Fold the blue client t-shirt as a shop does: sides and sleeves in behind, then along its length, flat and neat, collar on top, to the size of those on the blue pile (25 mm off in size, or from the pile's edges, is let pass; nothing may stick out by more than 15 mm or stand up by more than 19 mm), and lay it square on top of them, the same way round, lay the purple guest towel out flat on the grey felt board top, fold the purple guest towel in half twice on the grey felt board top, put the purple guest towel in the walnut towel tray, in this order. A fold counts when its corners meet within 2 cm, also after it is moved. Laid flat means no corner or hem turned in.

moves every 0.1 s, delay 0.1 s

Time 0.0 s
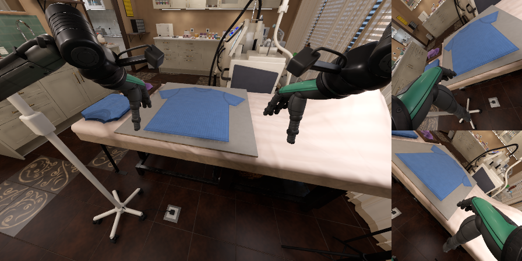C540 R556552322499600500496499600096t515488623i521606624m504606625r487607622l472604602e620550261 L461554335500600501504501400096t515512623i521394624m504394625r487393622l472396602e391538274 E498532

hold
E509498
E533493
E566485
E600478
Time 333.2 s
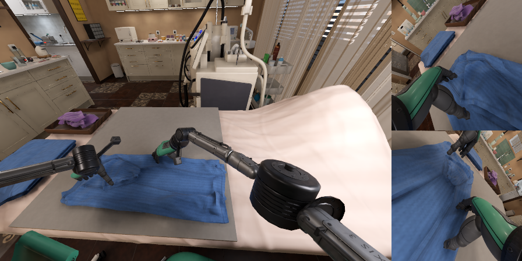C540 R463630349500599513400499510092t516494623i521596626m504604625r488605622l472603603e540564281 L400621321501600500592500460094t515509624i521401626m504398625r487397622l472398604e374539251 E515535

L490509475500487500500t500501500i500496499m500498500r500499500
L491513479499487500500l500499499
Ri500501499 L494513485499489500500r500499500
Ri500502499 L496511491500492500500i500499500
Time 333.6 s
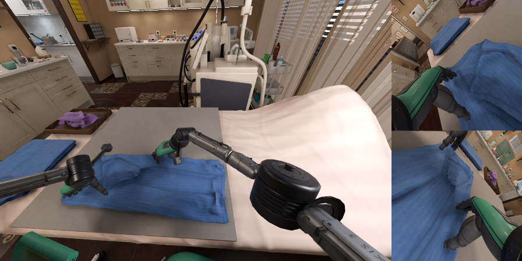C540 R463630349500599513400498510091t516494623i521595627m504604625r488605622l472603603e539564281 L396625311500600500597500477096t515510624i521397625m504396625r487396622l473400604e373539246 E515535

Ri500504499 L498508495500495500500l499497498
hold
Ri500503499
hold
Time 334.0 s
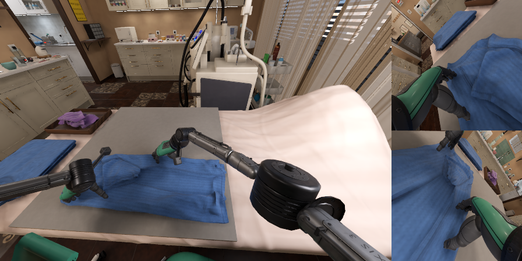C540 R463630349500599513400498510092t516494623i521597627m504604625r488605622l472603603e539564281 L395628309500600500599500483096t515510624i521396625m504396625r487395622l473401605e373539247 E515535

Ri500503499
hold
Ri500502500
Ri500501500
L500501500
Ri500501500
Ri500501500
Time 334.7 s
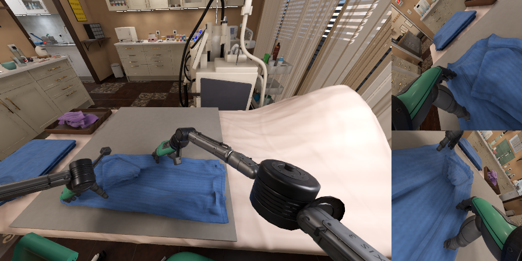C540 R463630349500599513400499510092t516494623i521597626m504604625r488605622l472603603e539564281 L396628309500600500599500483096t515510624i521396625m504396625r487395622l473401605e373539247 E515535

Ri500501500
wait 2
L500505500
Ri500502499 L500509500
L500507500
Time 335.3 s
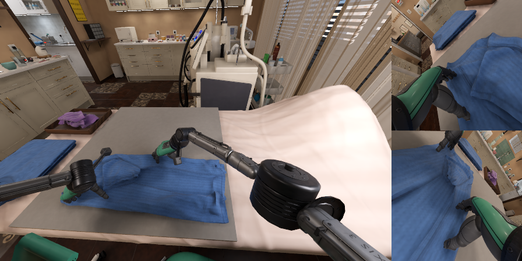C540 R463630349500599513400498510092t516494623i521597627m504604625r488605622l472603603e539564281 L396629309500600500599500483096t515510624i521396625m504396625r487395622l473401605e373539247 E515535

Ri500502499
hold
Rt500500499
Rt501500500i500501500 L499500501
Ri500499500
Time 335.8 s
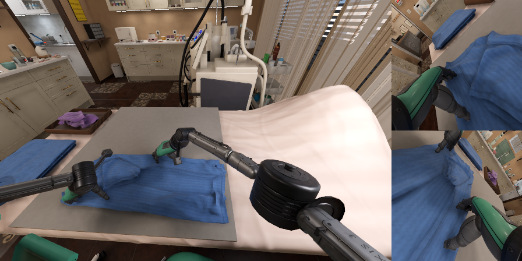C540 R463630349500599513400499510092t516494623i521598626m504604625r488605622l472603603e539564281 L396630309500600500599500483096t515510624i521396625m504396625r487395622l473401605e374539248 E515535

Rt500501501i500499501 L500501500
Ri500498501 L500503500
hold
Rt500500499
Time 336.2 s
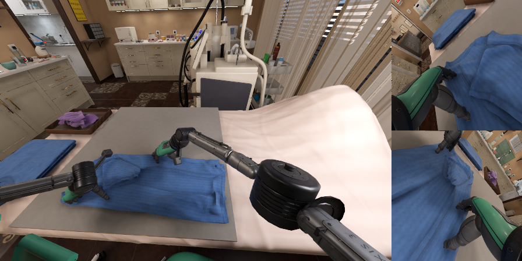C540 R463630349500599513400498510092t516494624i521596627m504604625r488605622l472603603e539564281 L395631309500600500599500483096t515510624i521396625m504396625r487395622l473401605e374539249 E515535

hold
hold
Rt500501501
Rt500501501i500500499
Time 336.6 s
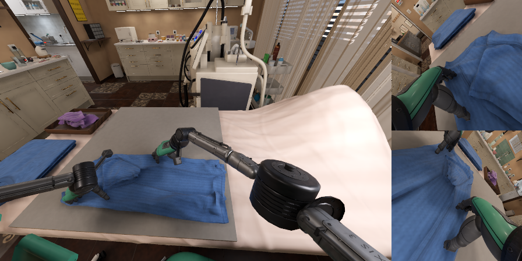C540 R463630349500599513400498510092t516493623i521596627m504604625r488605622l472603603e539564281 L395631309500600500599500483096t515510624i521396625m504396625r487395622l473401605e374539249 E515535

L500501500
L500503500
Rt500500499i500498501
hold
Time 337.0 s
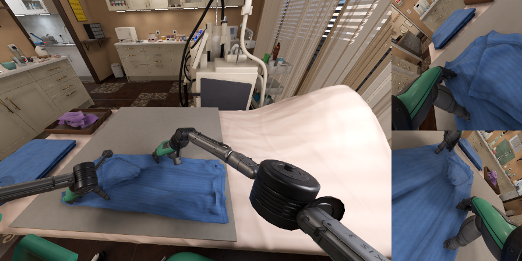C540 R463630349500599513400499510092t516494623i521597626m504604625r488605622l472603603e539564281 L395631309500600500599500483096t515510624i521396625m504396625r487395622l473401605e374539249 E515535

Rt501500500i500496501 Lt500501500m500499501
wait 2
Lt501500500
hold
Ri500496501 L500502497
L500502494
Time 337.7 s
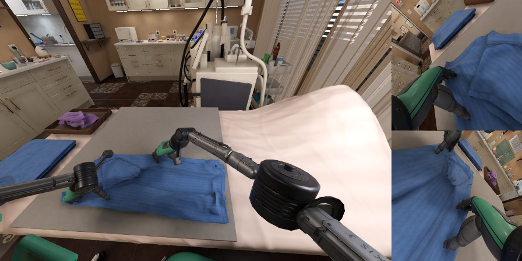C540 R463630349500599513400498510092t516494623i521596626m504604625r488605622l472603603e539564281 L395631309499600500599501483096t515511623i521396625m504396626r487395622l473401605e374539250 E515535

Ri500495501 L499502491
L499502490m499500500
Rt501500500 L499502490t499500500
L499502491
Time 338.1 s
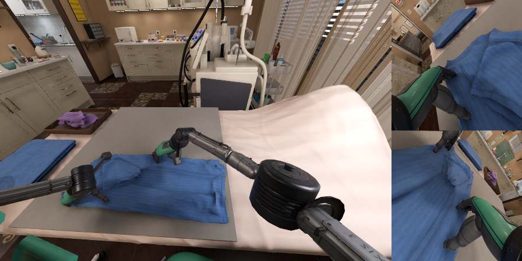C540 R463630349500599513400498510091t516494623i521596627m504604625r488605622l472603603e539564280 L395631307500600501599501483096t516511623i521396625m505394625r487395622l473400605e373538247 E515535

L500502493t498500500m498502500
hold
Lt498499500
hold
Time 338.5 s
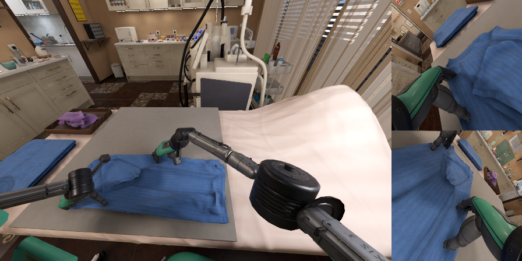C540 R463630349500599513400498510092t516493623i521596627m504604625r488605622l472603603e539564280 L395632304500600501599500483096t516511623i521396625m504394625r487395622l473400605e373538245 E515535

Lm498502501
Ri500495501 Lm498503501
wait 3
Lm498503500
Ri500496501 Lt499499500m498504500
Li501501500
Lm499503501
Rt501500500i500497500
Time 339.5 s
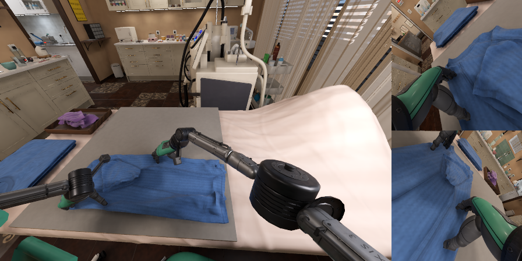C540 R463630349499599513400498510091t516493623i521595627m504604625r488605622l472603603e539564281 L395632304500600500599500483096t515511623i521396625m503396625r487395622l473400605e373538246 E515535

hold
Ri500498500 Lt500498500
hold
Lt500498500i500501500
Lt500497501i499502501m500503501
Lt500497501i499504501
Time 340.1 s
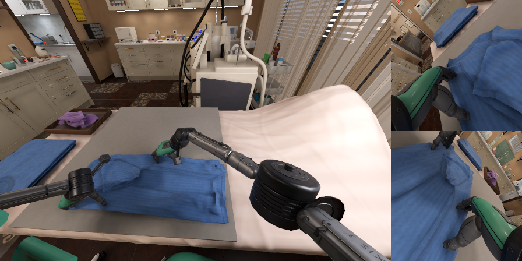C540 R463630349500599513400498510092t517493623i521596626m504604625r488605622l472603603e539564281 L395631304499600500599501483096t515510623i522397625m504396625r487395622l473400604e373538245 E515535

Li499505501
Ri500497501 Lm500502501
Lt500498500i500503501
Ri499496501 Li500503501
